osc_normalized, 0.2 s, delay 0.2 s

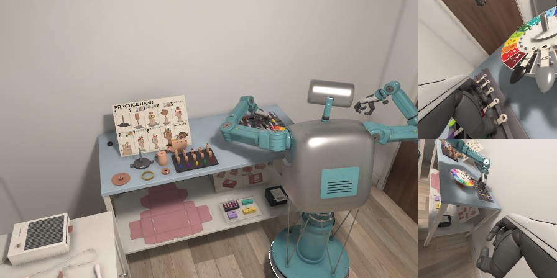R 401 -351 166, 0 0 -100, 67 74 0, 8, tips 17 31 106, 18 63 108, 6 43 74. L 590 195 12, 0 0 -100, -25 97 0, 7, tips 17 -31 107, 18 -63 108, 7 -44 74. Base. Camera -1197 705 1221, 81 -8 -58, -11 -99 -2

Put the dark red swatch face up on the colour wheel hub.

[0.000, 0.000, 0.000, 0.000, 0.000, 0.000, 0.83, 0.000, 0.000, 0.000, 0.000, 0.000, 0.000, 0.000, 0.000, 0.000, 0.000, 0.000, 0.000, 0.000, 0.000, 0.000, 1.00, 0.000, 0.000, 0.000, 0.008, 0.030, -0.005, 0.000, 0.000, 0.000, 0.000, 0.000, 0.000]
